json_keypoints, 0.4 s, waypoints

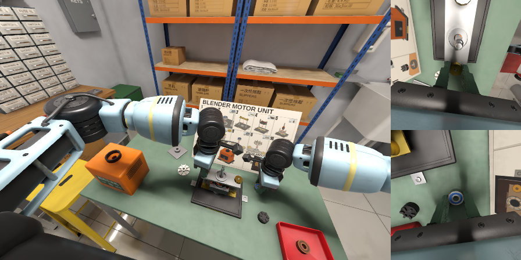R 498 -188 821, -1 0 -100, 100 -10 -1, 31. L 459 32 929, 0 0 -100, -97 24 0, 24. Base. Head 12 40. Camera 187 17 1343, 75 15 -64, 20 -98 0
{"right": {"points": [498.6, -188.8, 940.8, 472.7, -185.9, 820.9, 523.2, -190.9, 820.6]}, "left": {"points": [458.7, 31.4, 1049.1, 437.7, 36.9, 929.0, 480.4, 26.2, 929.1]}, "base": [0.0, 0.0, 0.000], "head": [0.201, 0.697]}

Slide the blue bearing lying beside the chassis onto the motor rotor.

{"right": {"points": [497.7, -188.6, 940.0, 487.8, -187.8, 820.0, 507.7, -189.8, 820.1]}, "left": {"points": [460.2, 32.3, 1049.5, 451.8, 47.9, 929.6, 466.7, 17.3, 929.4]}, "base": [-0.5, -0.4, 0.000]}
